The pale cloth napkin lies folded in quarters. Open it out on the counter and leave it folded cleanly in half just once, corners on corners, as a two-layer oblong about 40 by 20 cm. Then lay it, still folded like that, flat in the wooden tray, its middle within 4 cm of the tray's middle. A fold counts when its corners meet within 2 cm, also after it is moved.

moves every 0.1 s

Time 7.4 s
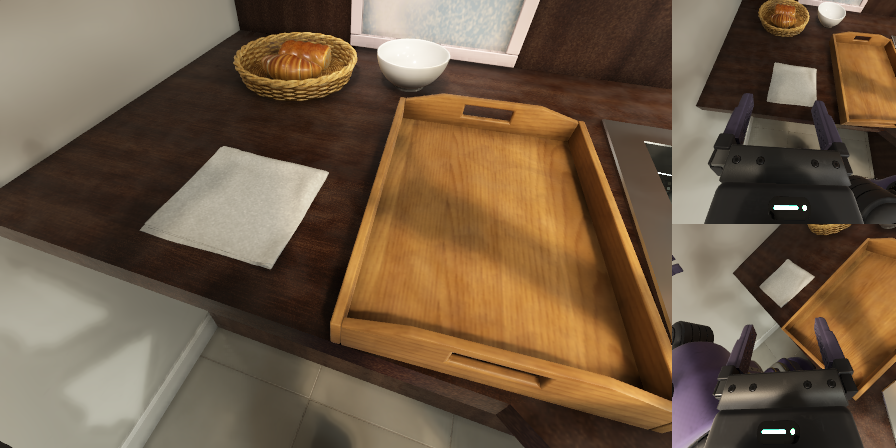C549 R536511277440543568580523556068e595537237 L438513286524541588596505472068e409538216

R500499499 L500499499
L500500500
L501501503499501500500
R500500498 L503504508496501500500e494494512
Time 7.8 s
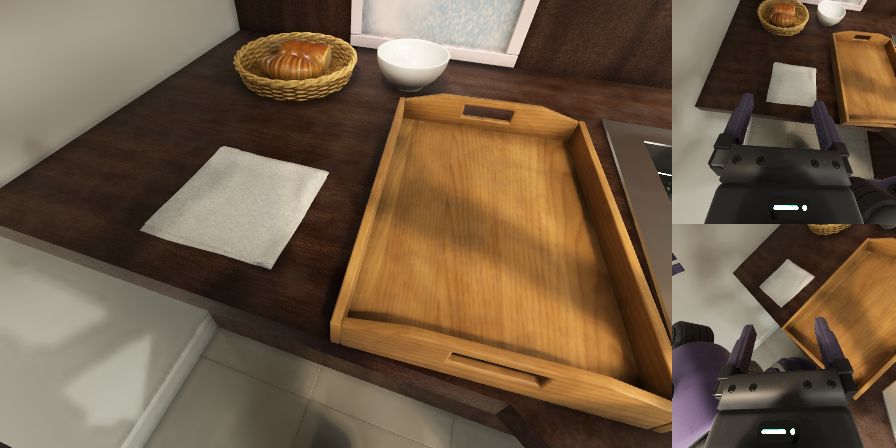C549 R536511277440543568580523556068e595537238 L438513287524541588596505471068e409537216

L505507515493502499500e490492522
L508511522490503499500e488489531
L511515527488502499500e489487538
L516521531486502500500e491487546
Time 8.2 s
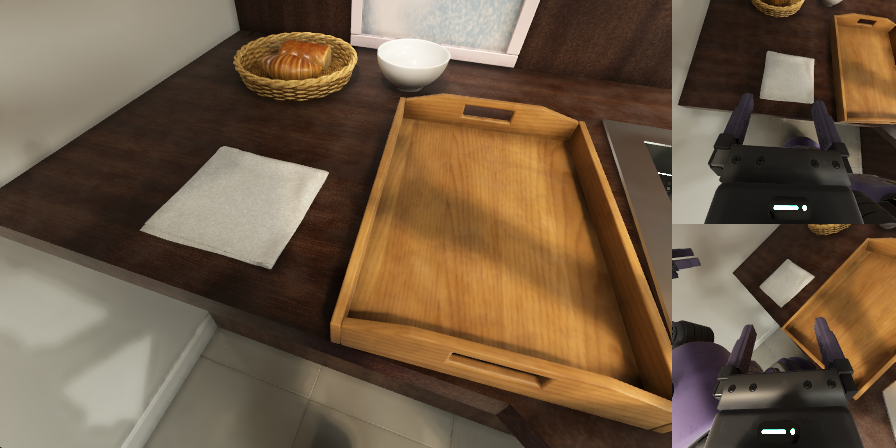C549 R536511276440543568580523556068e595537237 L442518297528553580595500468068e404533229

L521526534484503501500e494488553
L526531534483502502500e499489556
L531537532483501502500e505495559
L535542528484501503500e512501560
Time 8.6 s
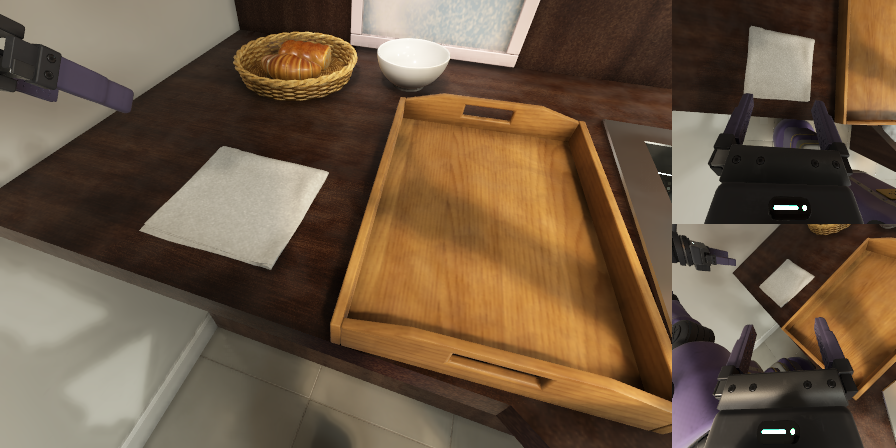C549 R536511276440543568580523556068e595537237 L455534314528575560594492466068e404529253

L538544523484501505500e518506559
L540545517485501505500
L540545510488501505500
L538542504490501505500
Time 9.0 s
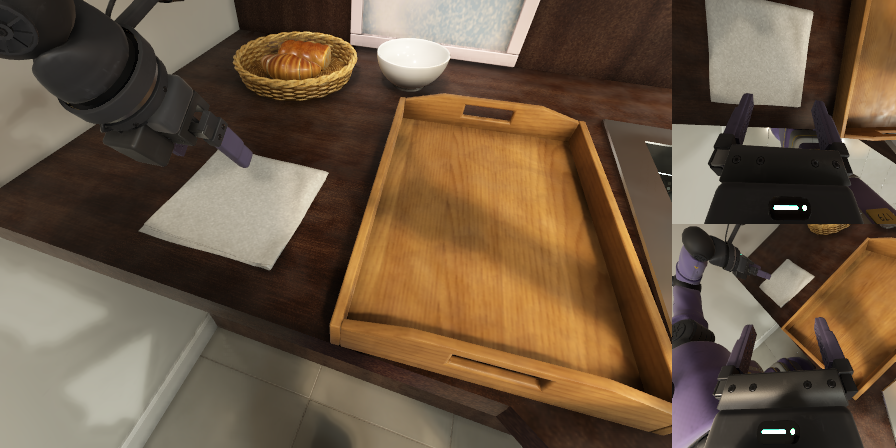C549 R536512276440543568580523556068e595537237 L470552320523587544594492466068e413533276

L535536499492501504500
L530530496494501504500
L523524495495500503500
L515516495497500502500
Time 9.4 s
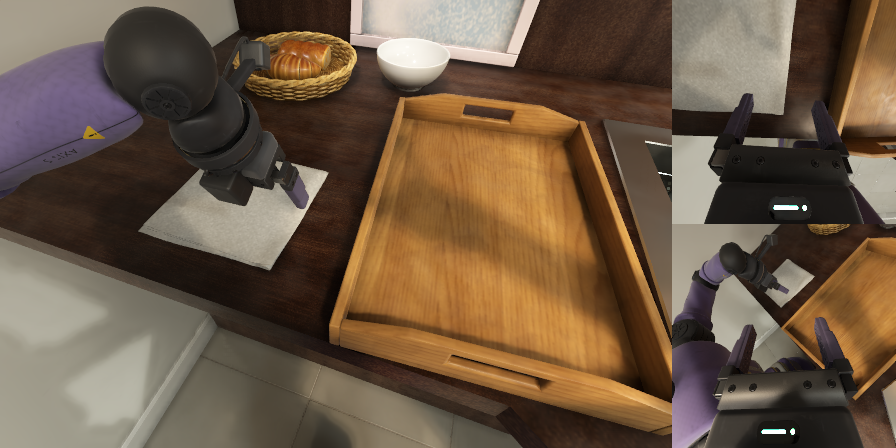C549 R536511276440543568580523556068e595537237 L484567320518592534594495466068e423539287

L508507496
hold
hold
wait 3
L499499498
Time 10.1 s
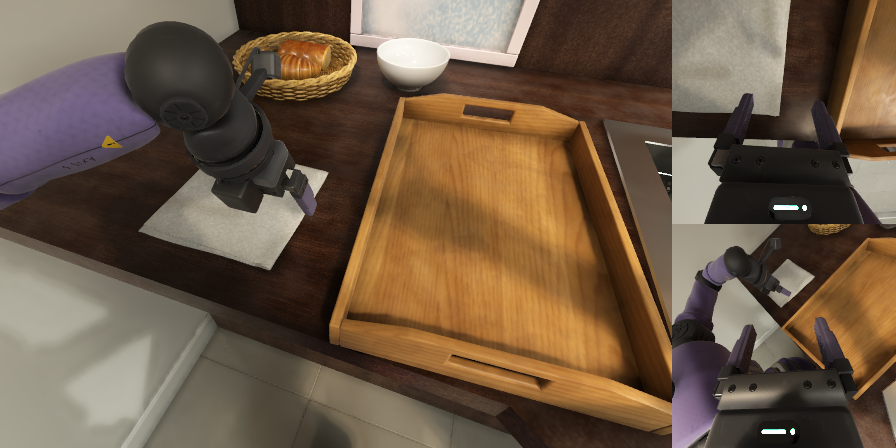C549 R536511276440543568580523556068e595537237 L485568319518593534594495465068e425540289

hold
hold
L499507498499500500483
L499515497498500500466
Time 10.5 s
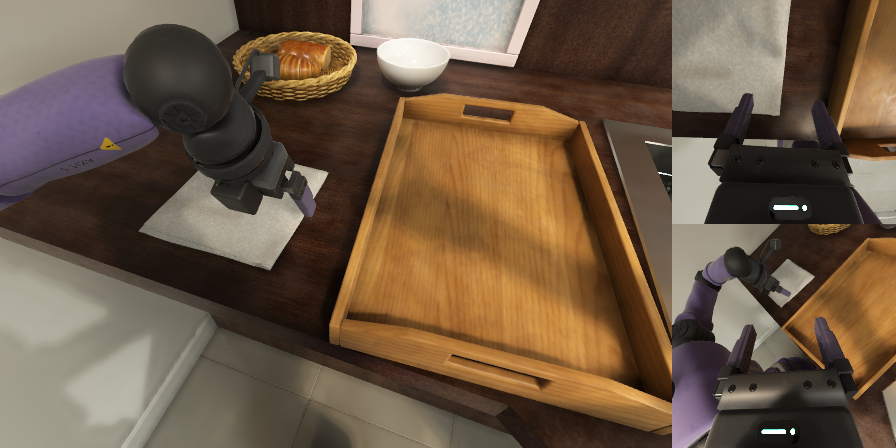C549 R536511276440543568580523556068e595537237 L485569319518593533594495465068e424541288

L499521496
L498525495498500500468
L498523495
L498518496498500500500
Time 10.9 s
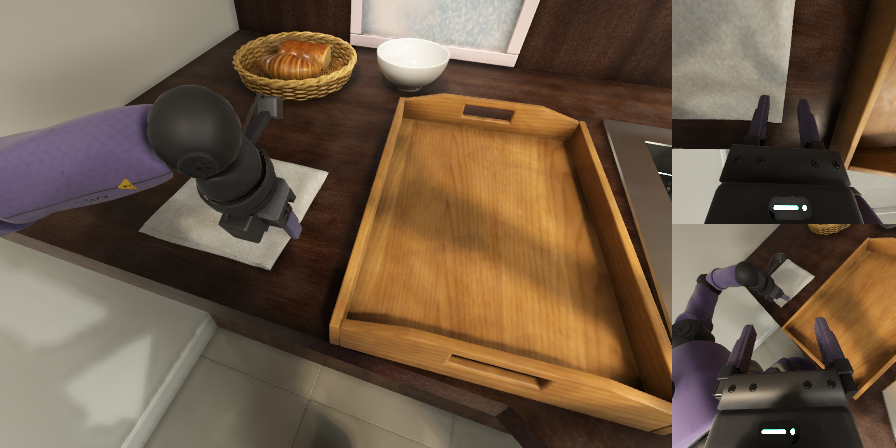C549 R536511276440543568580523556068e595537237 L484580317518594530594494466032e423544286

L499509497
hold
hold
L500500499
L500502499
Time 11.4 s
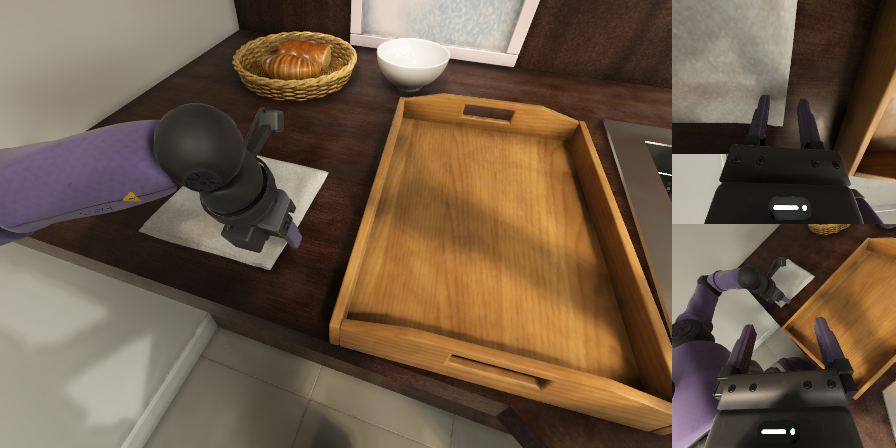C549 R536511276440543568580523556068e595537237 L484582317518594529594493466032e423545286

L499503499
L499503499
L500504499
L500504499
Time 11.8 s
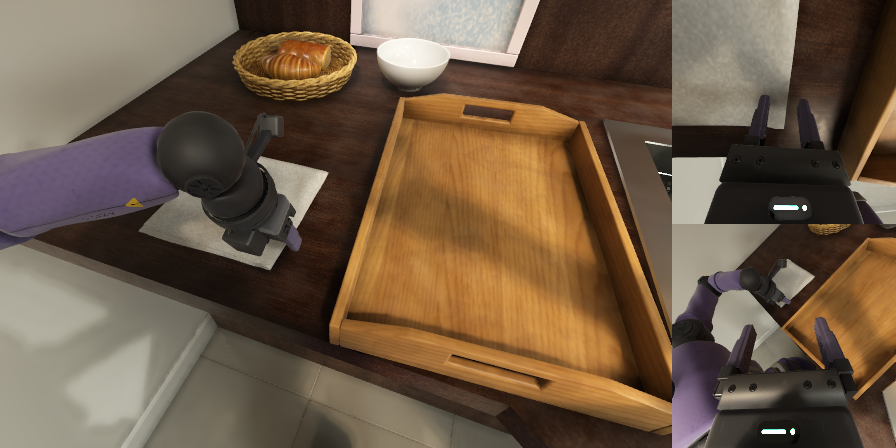C549 R536511276440543568580523556068e595537237 L484584317518594529594493466032e422545286

L500504499
L500504499
L500504499
L500499499
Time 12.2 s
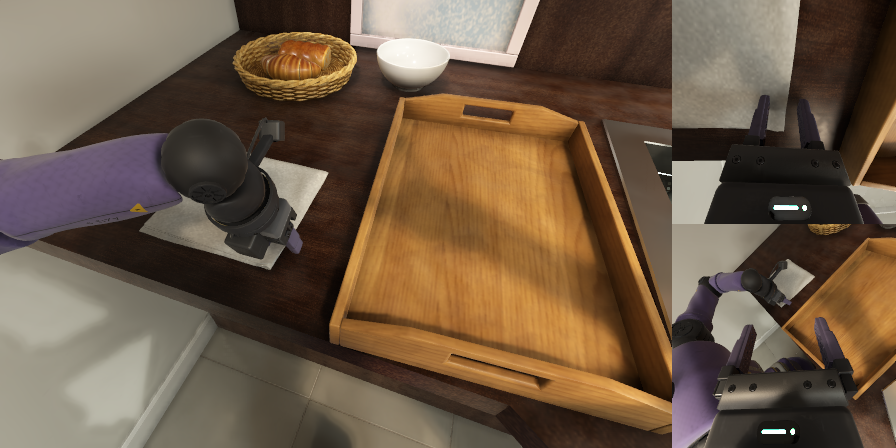C549 R536511276440543568580523556068e595537237 L484585317517594530594493466032e422546286

hold
hold
hold
hold
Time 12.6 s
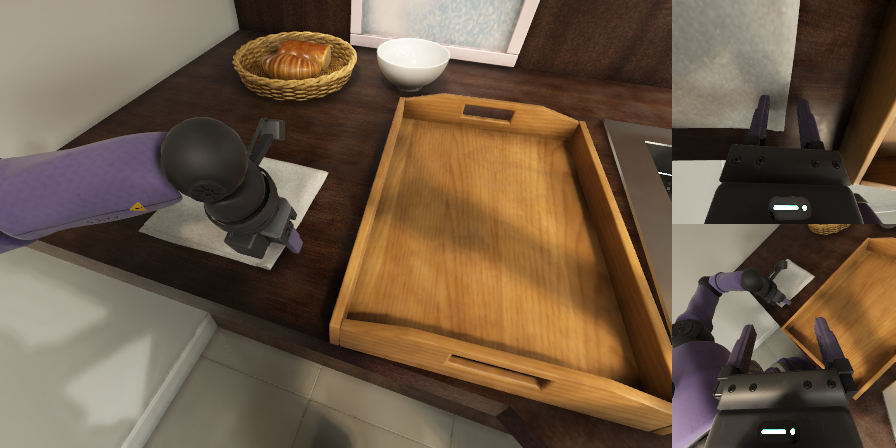C549 R536511276440543568580523556068e595537237 L484585317517594529594493466032e422546286

hold
L498500499500500499494
L497500500500500499487
L496500500
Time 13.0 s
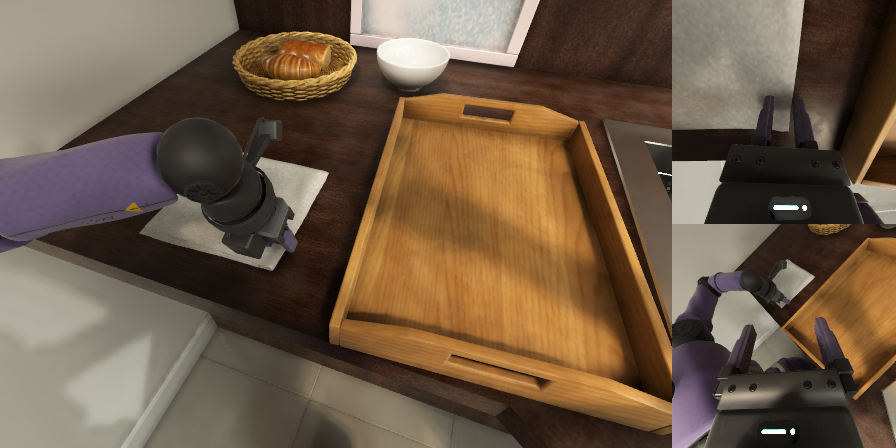C549 R536511276440543568580523556068e595537237 L483585317518594529594493466019e422545285

L496500500500499500491
L496500500501499500491
L497500501501500500497
L497500501
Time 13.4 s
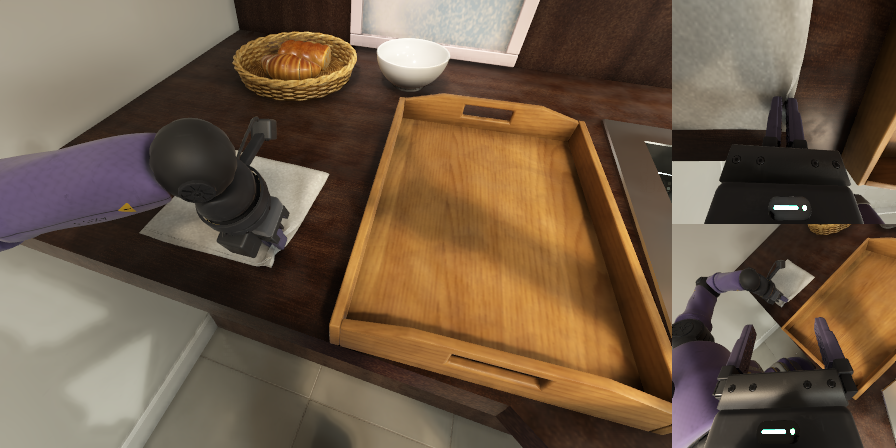C549 R536511276440543568580523556068e595537237 L482585318518594530594493466005e421545284

L496500500500500500495
L496500500
L496500500
L497499500
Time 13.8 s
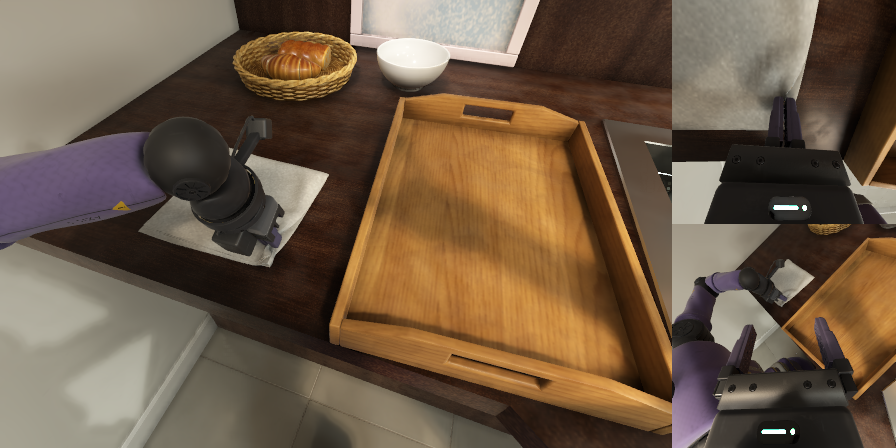C549 R536511276440543568580523556068e595537237 L480585318518594530594493466002e420544283

L498498500
L499494500
L500490500
L501484500
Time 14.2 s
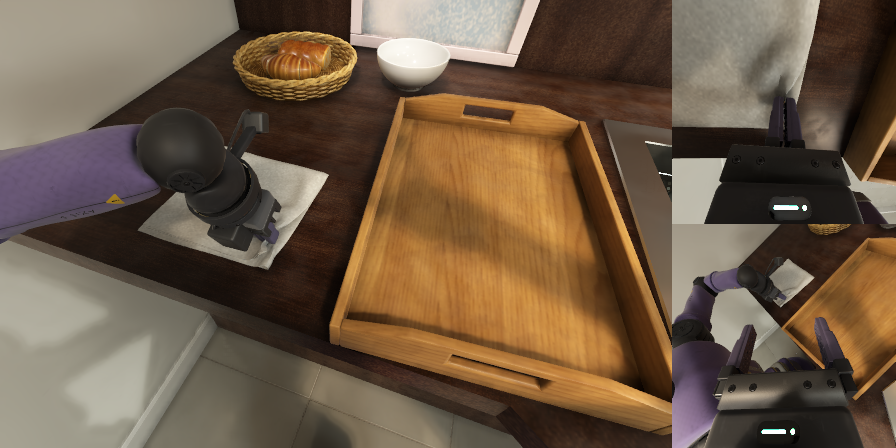C549 R536511276440543568580523556068e595537237 L480583319518594530594493466002e419544283

L501480501
L501482501
L500488500
L500494500
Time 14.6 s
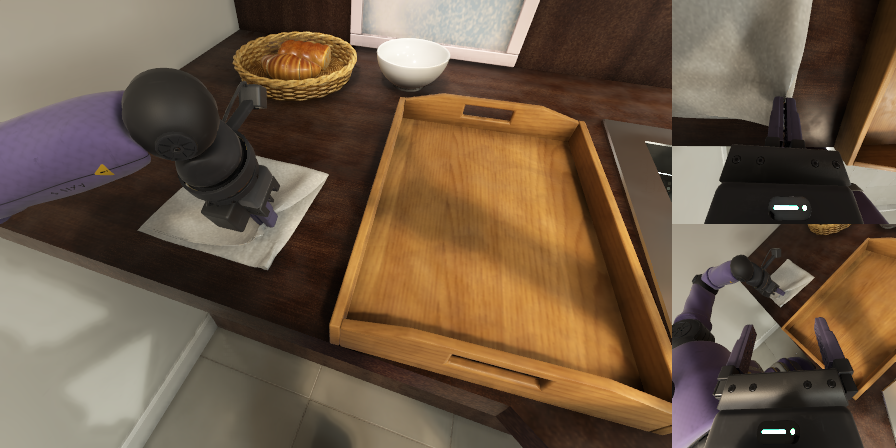C549 R536511276440543568580523556068e595537237 L480576320518594530594493466002e420542284

hold
L500499499
hold
R500500499500500500496 L500499499500501500500
R498503502499501498500 L500497501501503501500
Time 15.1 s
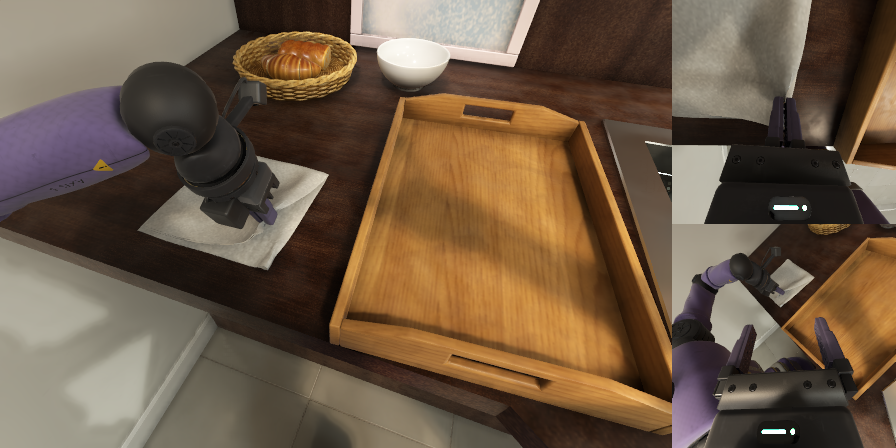C549 R536512276440543568580523556068e595537237 L480576320518594530593493465002e420542284

R496507505498502495493 L499493503502506503500
R493513510496504492500 L499489507503510505500
R491518515494505489496 L499485511504514506500
R490521517493506487500 L498483513505517507500
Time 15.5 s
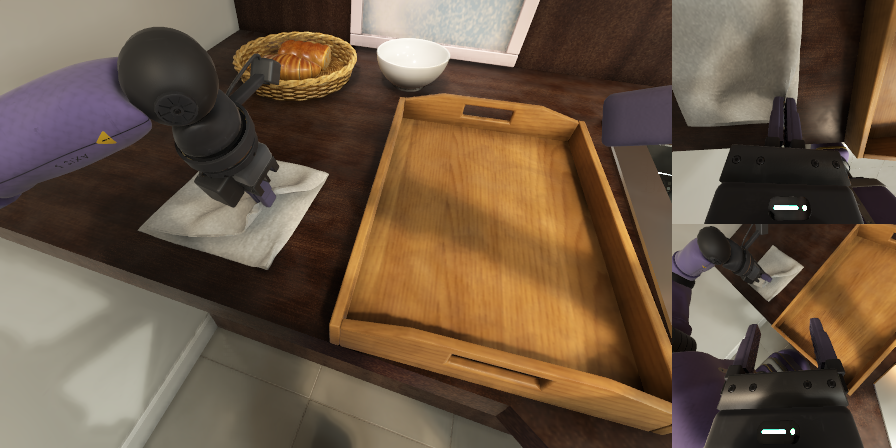C549 R532518282451556567586515549057e593534241 L480570324516594531586502449002e422541286

R490522517492507486496 L498483513506518507500
R489522518492507486500 L499483513506518507500
R487523518493506487496 L499482513506518507500
R484525520495506491500 L500483515505518508500
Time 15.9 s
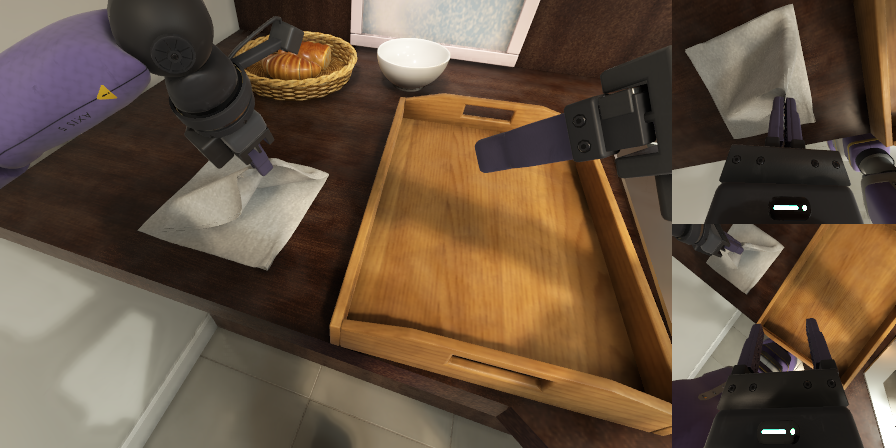C549 R528527290468570564591504541049e586529252 L479564330516593534570514430002e425539289

R481526521497506494496 L501484517504517508500
R477527523498506497500 L503485518504517507500
R474529524499506499496 L504486519504517507500
R473529524500505500500 L504486519504517507500
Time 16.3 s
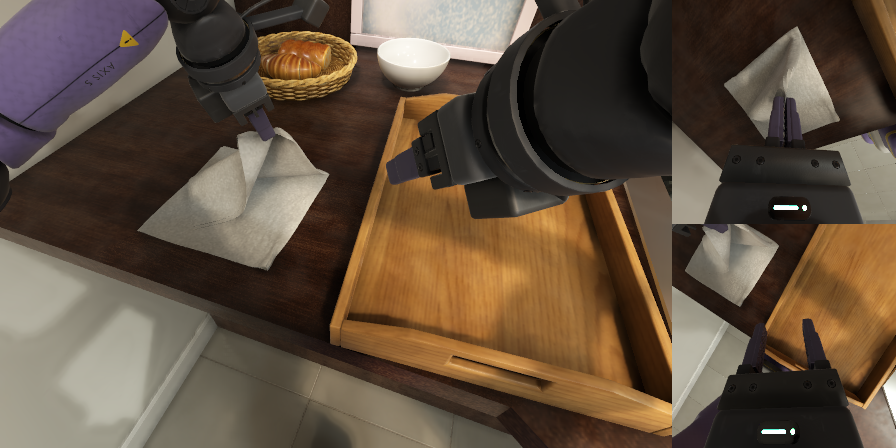C549 R517541302479574564595500531041e576531261 L480557339514592535545526414002e431536293

R474529524500505500500 L504486519505517507500
R474529522500506501500 L504487518505516506500
R474527520500506501497 L503489517504514506500
R475525515499507500500 L503492515503512505500
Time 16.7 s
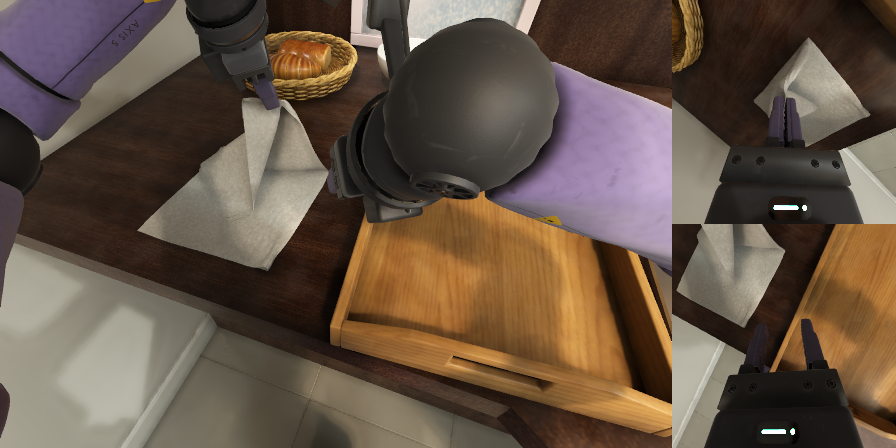C549 R505554312485575565597500522038e565537268 L482552348514592537521534408002e437533296

R477523511498508500500 L503495513503510504500
R478522508498509500500 L502497511503508503500
R479521506499509500500 L502498509503507503500
R479521505499509501500 L502499509503507502500
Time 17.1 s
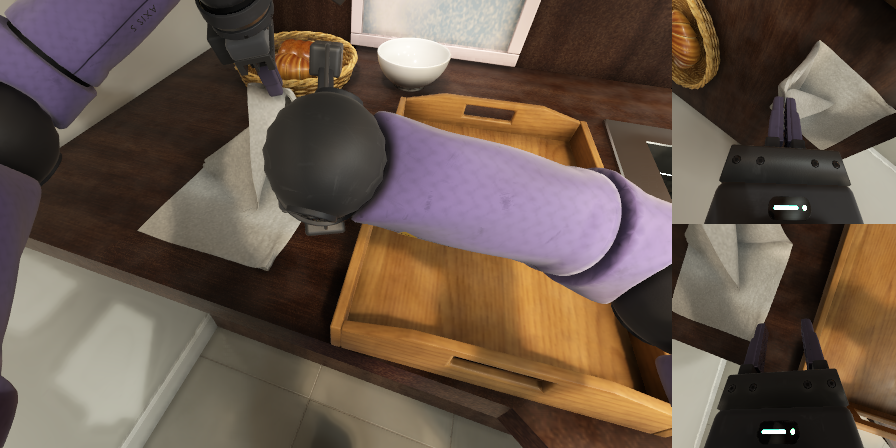C549 R496564316495577564600499509038e553540272 L483551353515591539508538408002e440532297

R479521504498509501497 L502500509502507502500
R479520504498509500500 L502500509502506502500
R481518504498508500500 L502499508502505502500
R486513502499506501500 L502499505502504502500
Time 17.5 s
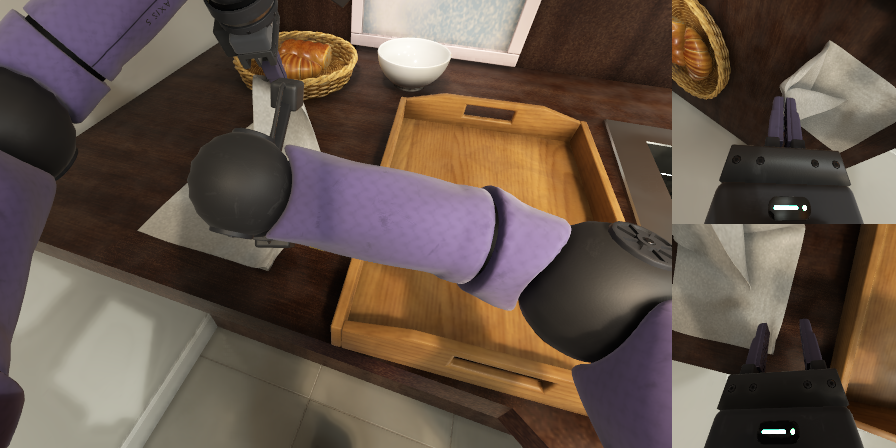C549 R487572319503578562600499497035e540543273 L483552358516591539499540408002e444531298

R491509501499504501500 L502499502501503501500
L502498500501502500500
hold
hold
hold
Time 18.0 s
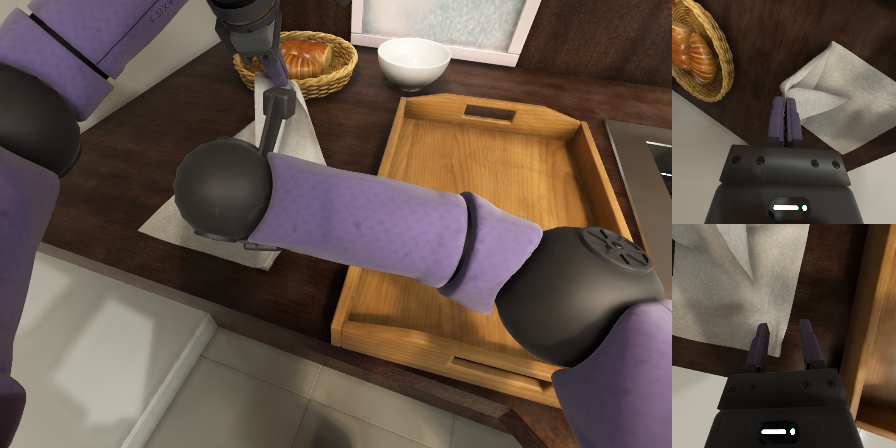C549 R485574319504579561600500494035e537544273 L484551359516590540497541409002e444531299

L500500498
hold
R501499497 L501500497
hold
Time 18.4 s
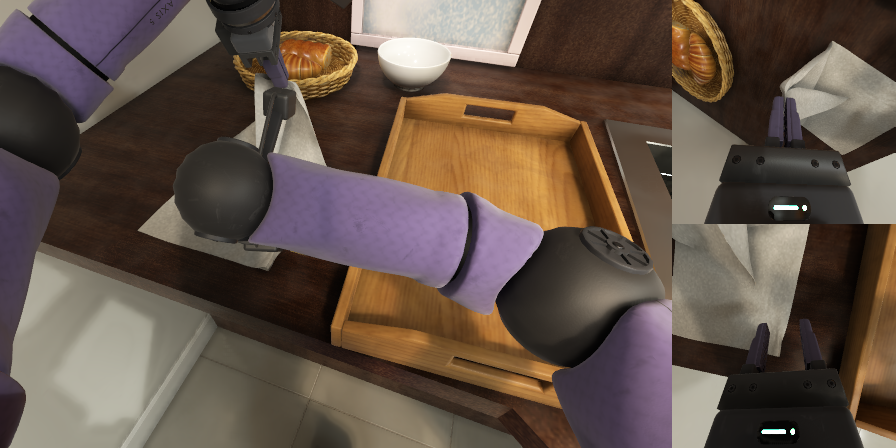C549 R485574319504579561600500494035e537544273 L484552359516590540497541409002e444531299

L501499497
hold
hold
R499505497501500500500e499500500
R497512496502501500500e497499500
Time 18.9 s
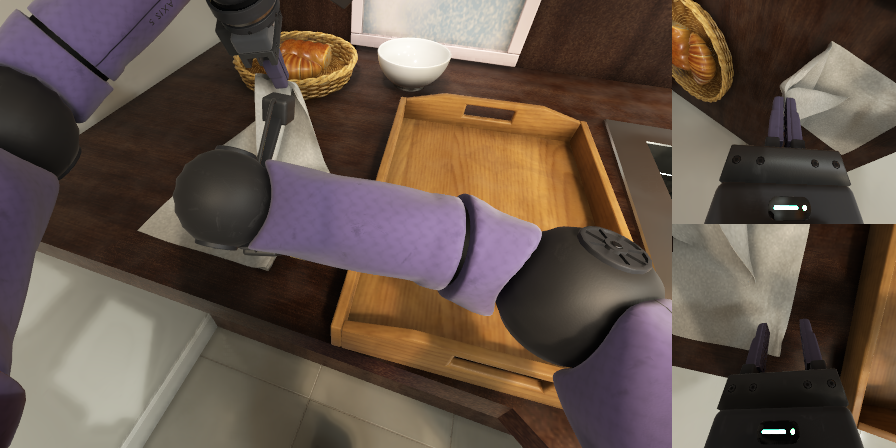C549 R485576318504578562600500494035e537544273 L484552358516590540497541409002e444531299

R496517496502501500500e496503499
R496520496502501500500
R498516496
R500510497
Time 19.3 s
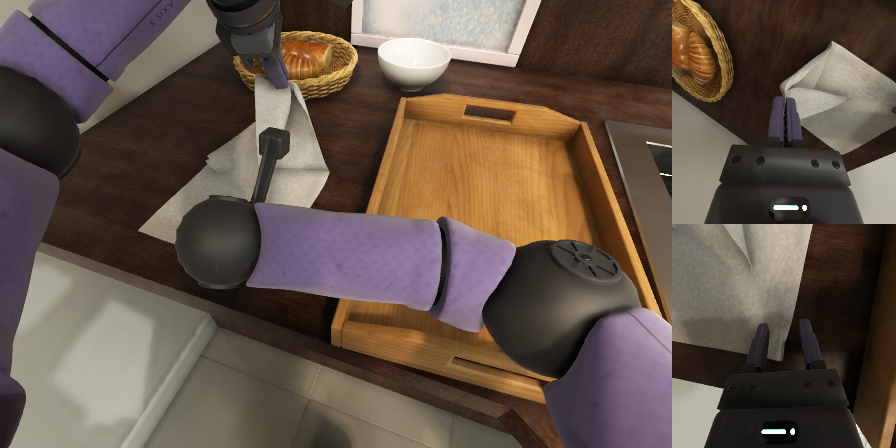C549 R483584318505577564600500493035e535546273 L484552359516590540497541409002e444531299

R501507498
R500504499500500500494
R499502499
R497502499500500500487
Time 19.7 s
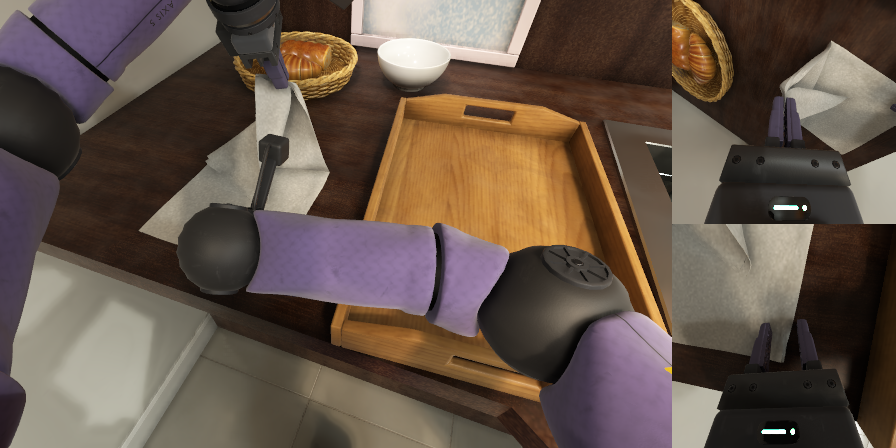C549 R483585318505577564600500493023e535548273 L484552359516590540497541409002e444531299

R497501499
R497501499500500500493
R496502499
R497502499500500500493
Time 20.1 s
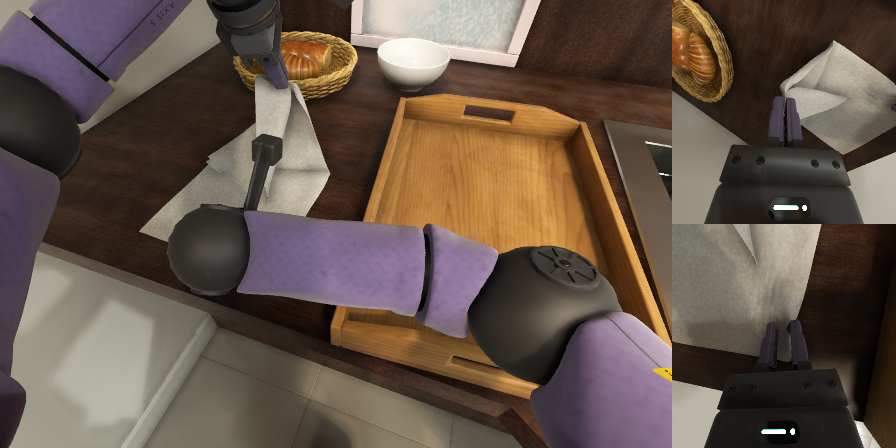C549 R481585318505576565600500492008e533547273 L484552359516590540497541409002e444531299

R496501499
R497502499499500499495
R496502499
R496501498
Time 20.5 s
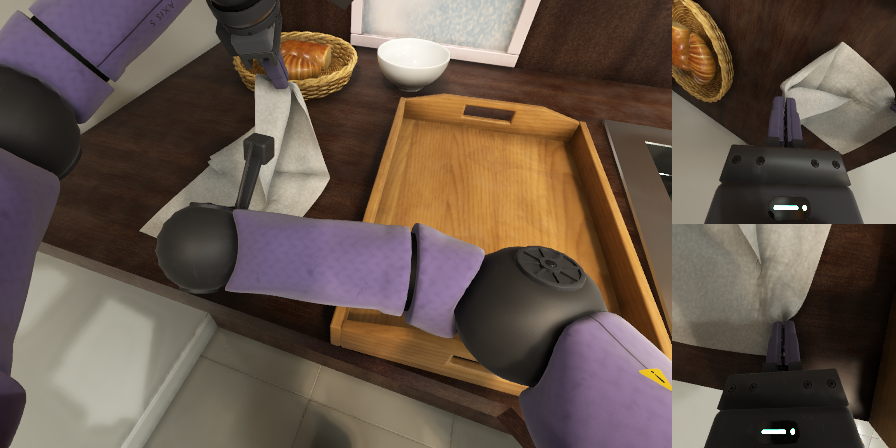C549 R479585318505576564600499492001e530547272 L484552359516590540497541409002e444531299

R497501498
hold
hold
R500501498
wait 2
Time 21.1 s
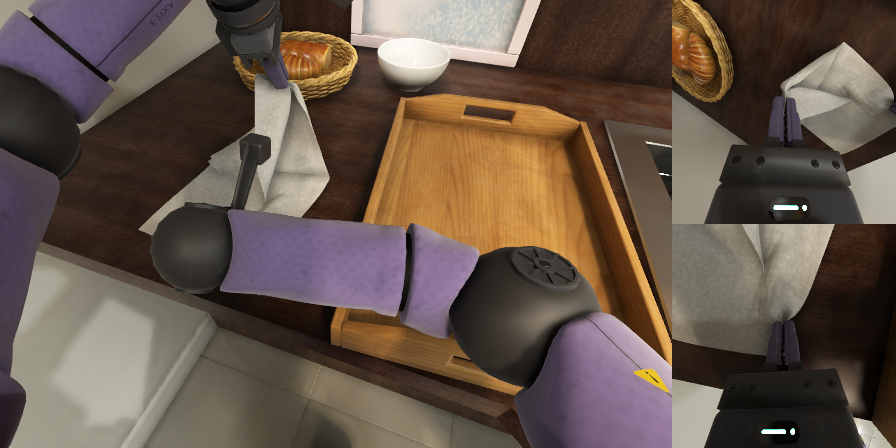C549 R478585318505576564600499492001e530547272 L484552359516590540497541409002e444531299

R500496498499499501500 L499498499500498501500
R501491498498498501500 L498496501500495501500
R502483498497497500500 L497494503501492501500
R502476498496496500500 L495493505502490502500
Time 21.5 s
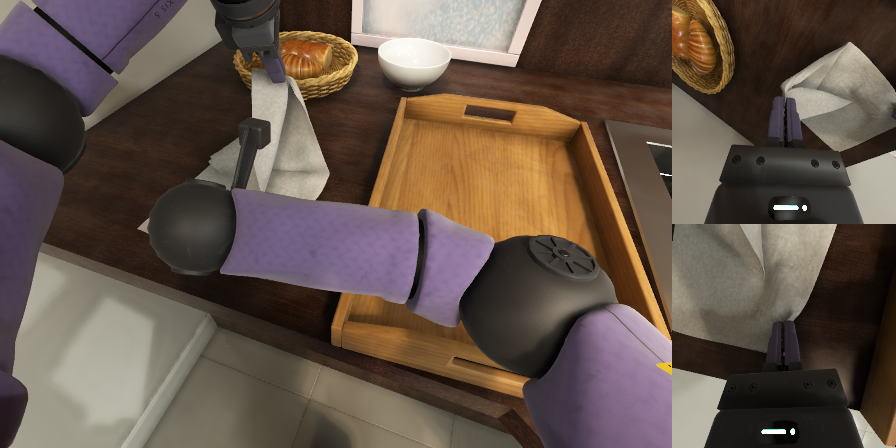C549 R479580318503579561600500496001e531545273 L482550360511590542504542409002e446530299

R503472498496494500500 L493492506502488503500
R504470498495493500500 L491491506502488503500
R505470500496492500500 L488490507503490503500
R506472503497490499500 L484489509505494504500
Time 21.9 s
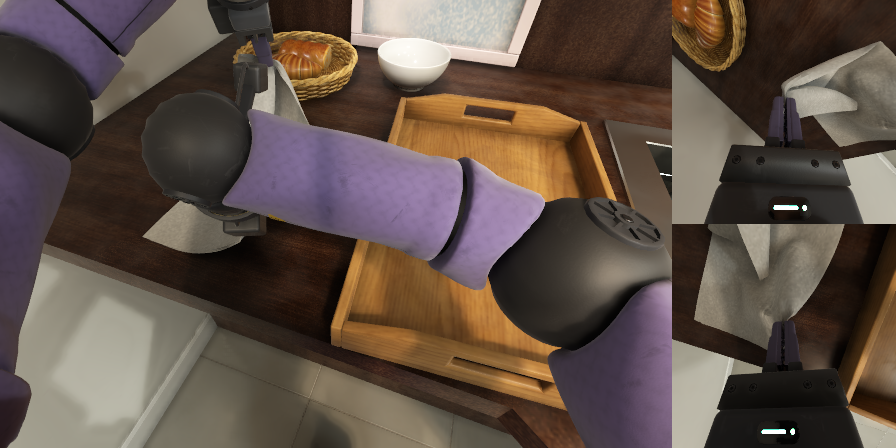C549 R480567318496583556600500507001e534538274 L478546364500589546517545412002e448527299

R509473505497487499500 L479488510506498505500
R511474506497484499500 L475488510506500505500
R512474507498483499500 L474488510506502505500
R512474508498484499500 L474487510507503505500
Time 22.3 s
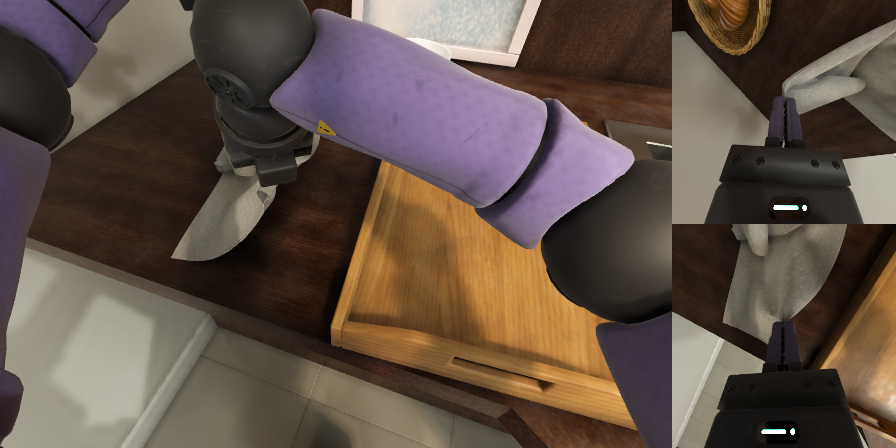C549 R484557321486585551596499528001e540532274 L468542369495585553513553416002e446525298

R512474507498484499500 L473487510507502505500
R512474507498483500500 L473488510507502505500
R512475507498483500500 L474488510507503505500
R512475507499484498500 L474487510507503506500
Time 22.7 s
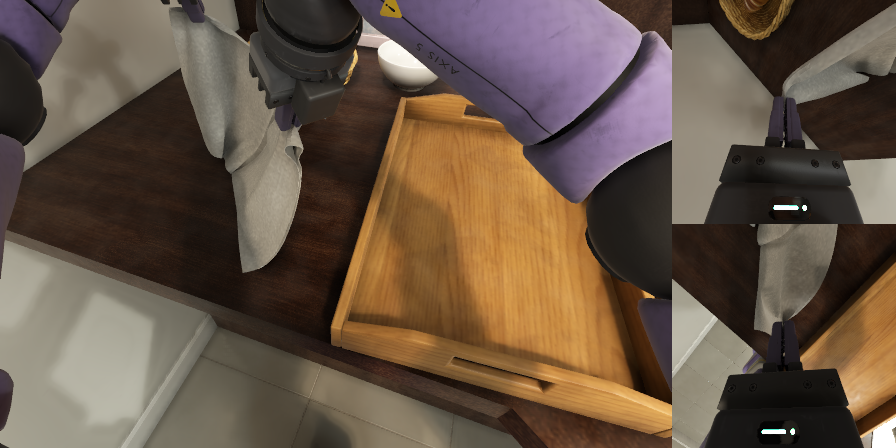C549 R490544326474587542584499554001e542526274 L454536376491578562505563422002e443523297

R512477509502484496500 L475488507507503504500
R512479513506483494500 L476490503506504502500
R511483519513483491500 L477491499505506501500
R510486523519483489500 L478492495505507500500
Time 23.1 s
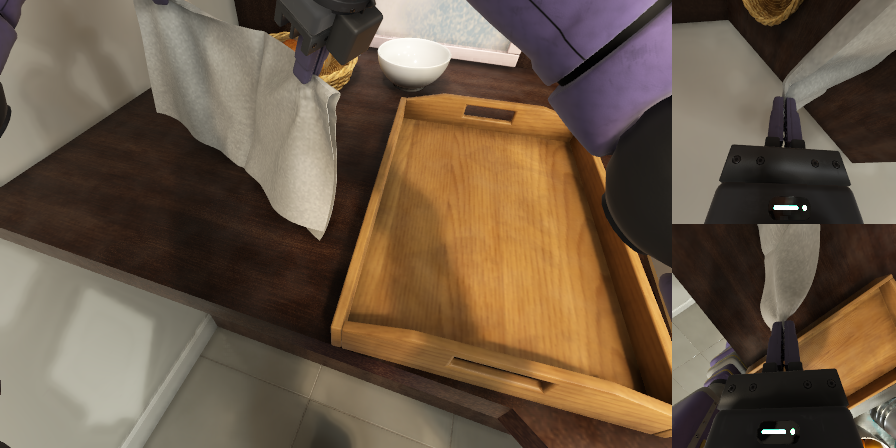C549 R494536334473584546567483572001e541520272 L443532378494572569497569428002e439522295

R510487525522482487500 L479493493505507498500
R510488526524482486500 L479494492504508497500
R509488527524482487500 L479494491504508498500
R509488526524483487500 L480494492504508498500
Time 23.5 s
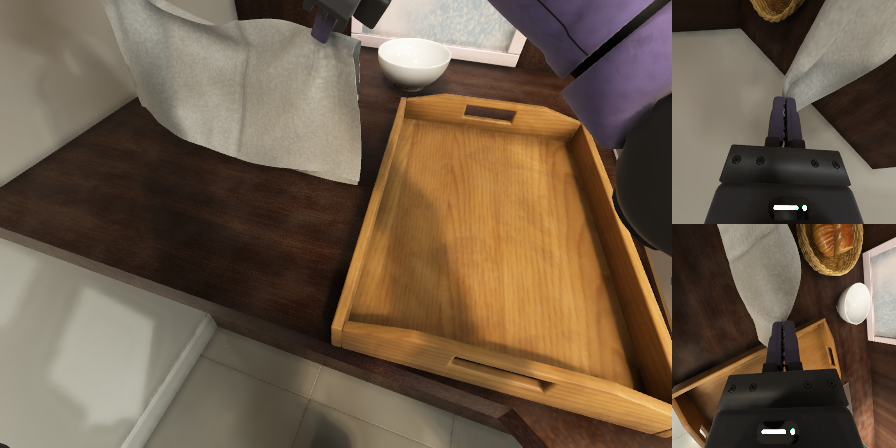C549 R498531346473571565540447575001e541519272 L434530375505568573491574433002e430524291

R508488525523483487500 L481494492504508498500
R507489522521485488500 L482495492504507498500
R506492515517489491500 L487496493502505498500
R504495508511492494500 L493497495501503499500
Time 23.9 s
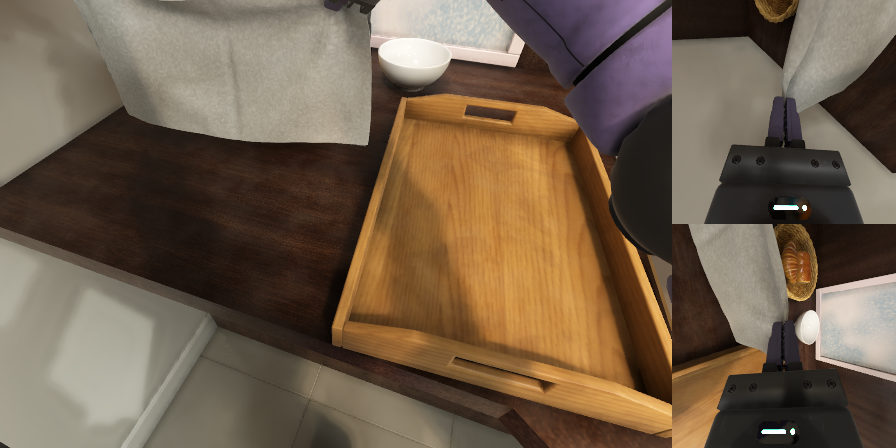C549 R501527356468556577515423562001e542520272 L427528374514564575488577437002e427524288

R503498502505496497500 L498498496501502500500
L500499497
hold
hold
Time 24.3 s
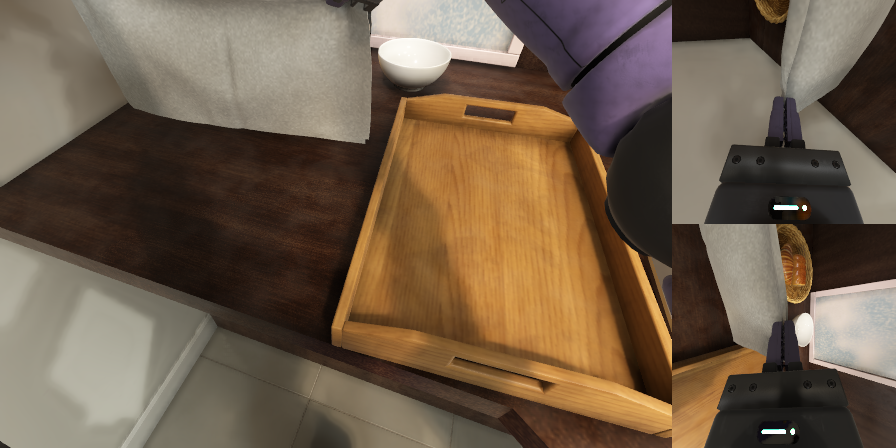C549 R501526357468554577513421560001e541520272 L426528374515564575487577437002e427524288

hold
hold
hold
R502500494 L503499496
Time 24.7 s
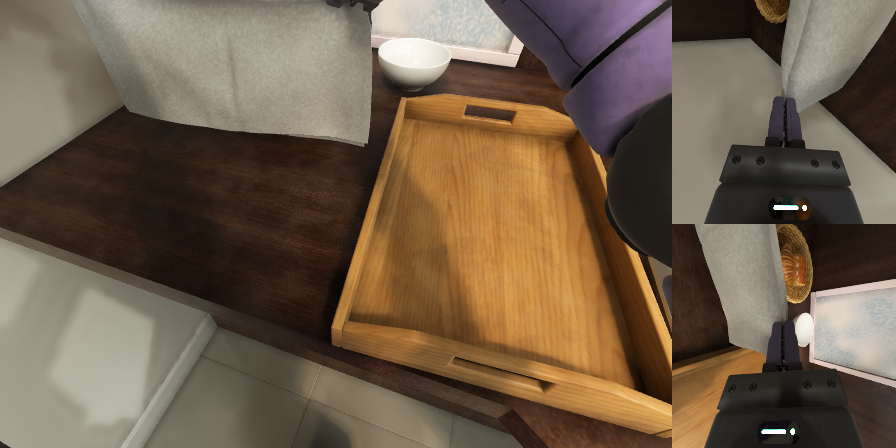C549 R501526357468554577513421561001e541520272 L426528374515564575487577437002e427524288

hold
R501500495
hold
hold
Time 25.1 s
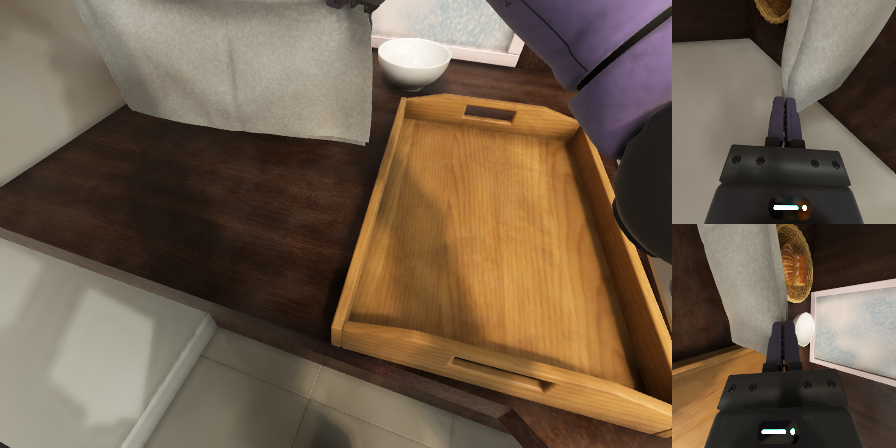C549 R501526356468554577513421561001e542520272 L426528373515564575487577437002e426524288

hold
hold
hold
hold
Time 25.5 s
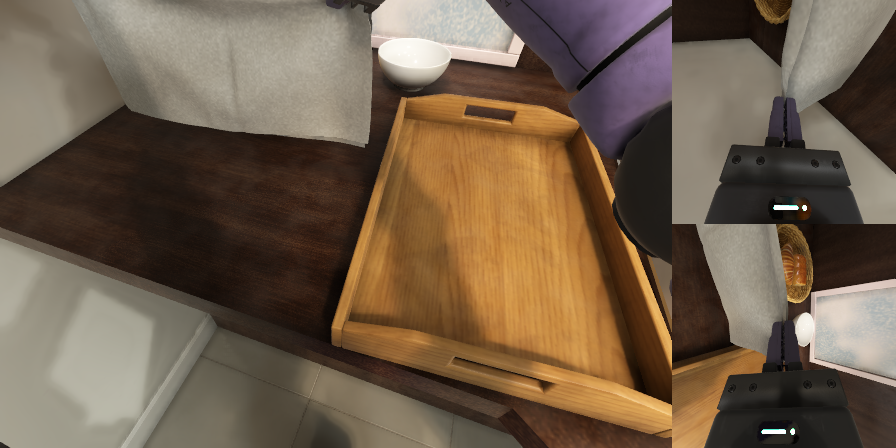C549 R501526356468554577513421561001e542520272 L426528373515564575487577437002e426524288

hold
hold
hold
R501504495499500500500 L501504496499500500500
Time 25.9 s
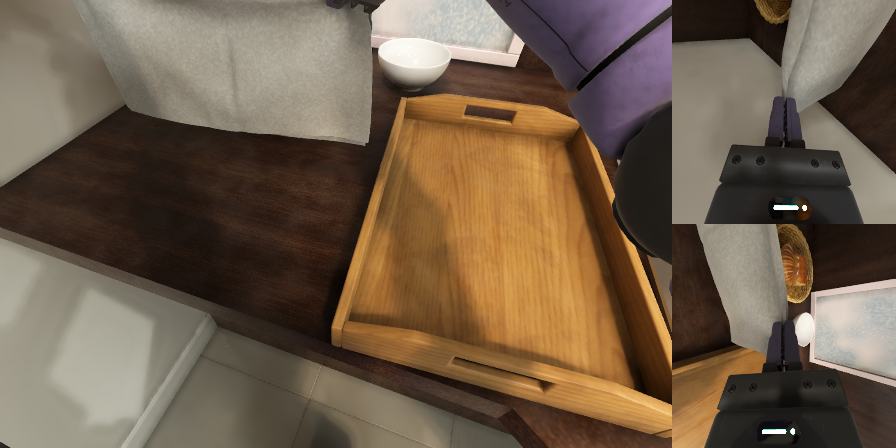C549 R501526356468554577513421561001e542520272 L426528373515564575487577437002e426524288

R501510494496501500500 L501509494497500500500
R500517492492502500500 L501517492494501500500
R499523489489503500500 L501523490491502500500
R499527486487504499500 L500527486489503500500
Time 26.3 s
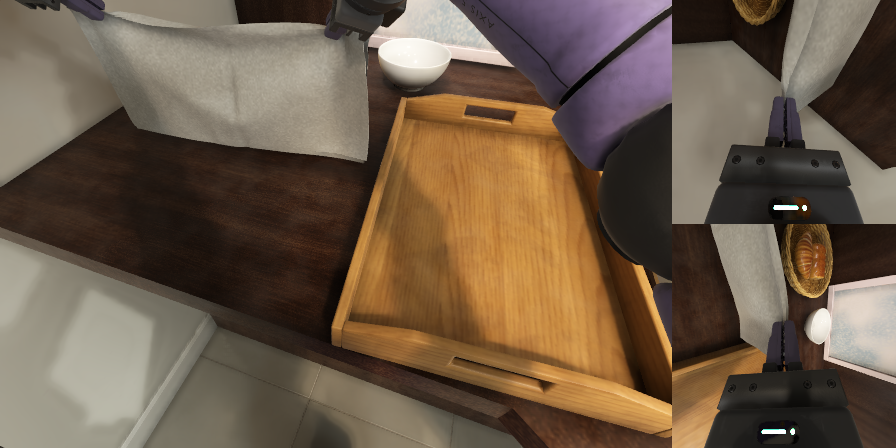C549 R500534354470563572515429568001e541522273 L426535371516570569486571431002e425526288

R499529483486504498500 L500528482488503500500
R497530479485505496500 L500528479486504499500
R496529476485505496500 L500528476485504498500
R496529474485505496500 L499529474485503498500
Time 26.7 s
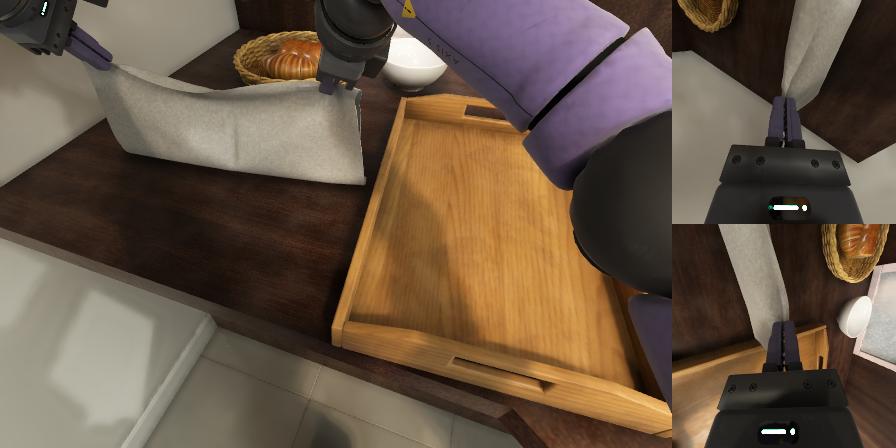C549 R498549346479580556518446583001e540525273 L425549362521584550483554417002e423529286

R497529473484504497500 L499528473485503499500
R497528473484502499500 L498527472485502499500
R496528472485501500500 L498527472485502500500
R495526472486501501500 L497527472485501501500
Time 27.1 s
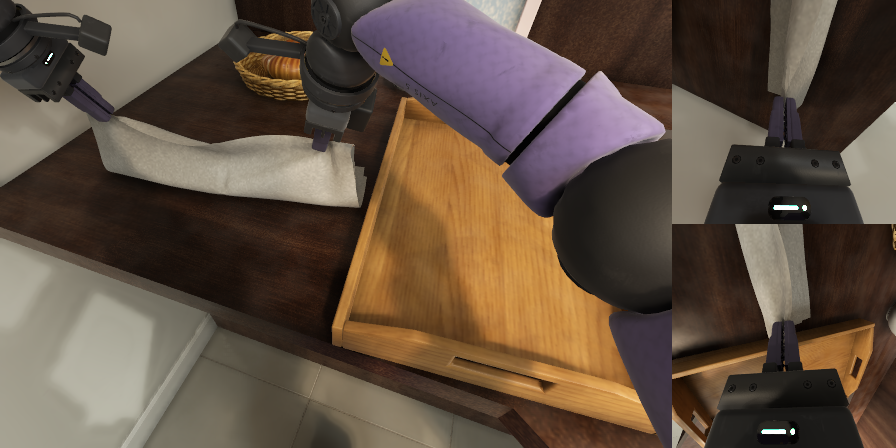C549 R496561335482591537520466592001e540529274 L424562351523593529480534408002e420533283

R496526472487501501500 L497526472487501501500
R496525472488500501500 L497525472489501501500
R496524472490500502500e503521500 L496524472490500501500
R496523473491500502500e503521499 L496522474491500502500
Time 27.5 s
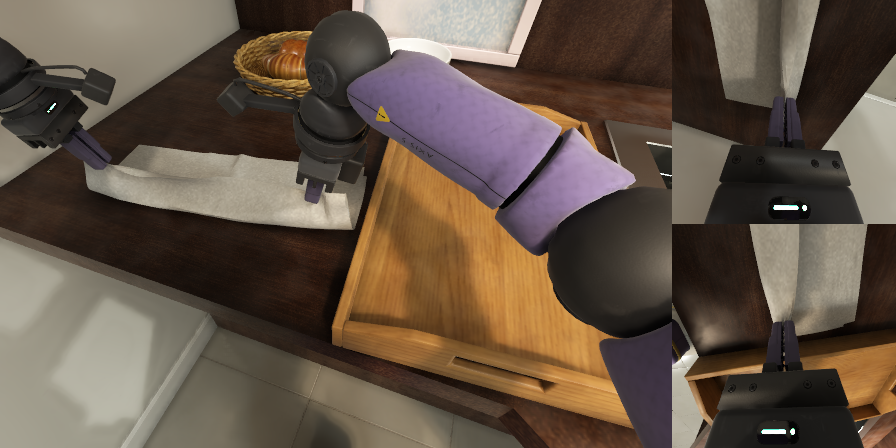C549 R494573324480596522521482596001e543537274 L422573340521597514480518404002e415535278

R496522475492500502500 L497521475492500502500
R496520478492500502500 L497520477492500501500
R497518480492500502500 L497518480492500501500
R498515483493500501500 L498515484493500502500
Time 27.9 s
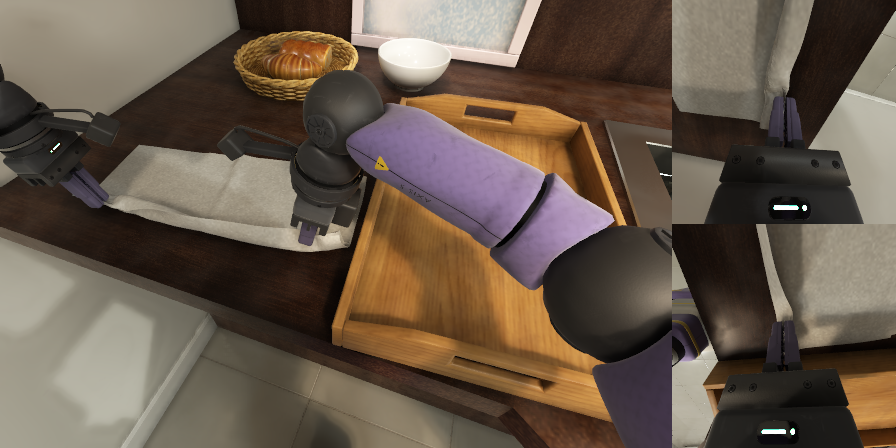C549 R492582315478597510521494598001e545544273 L420582331519598502479506402002e412536274

R498512486494500501500 L498511487495500501500
R499507490496500501500 L499507490496500501500
R500504494498500501500 L500503494
L501501496
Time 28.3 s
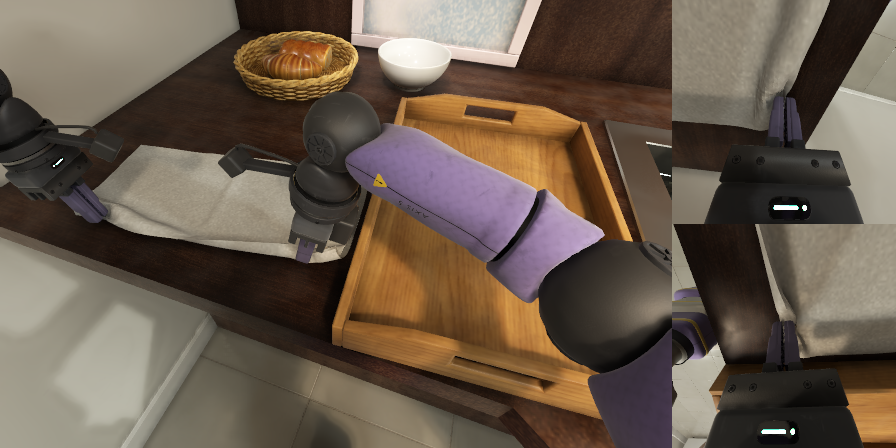C549 R491585312477597506521500598001e545546273 L419585328517598497479501402002e412536273

hold
R501499498
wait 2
R500499496
R500499492 L500500497
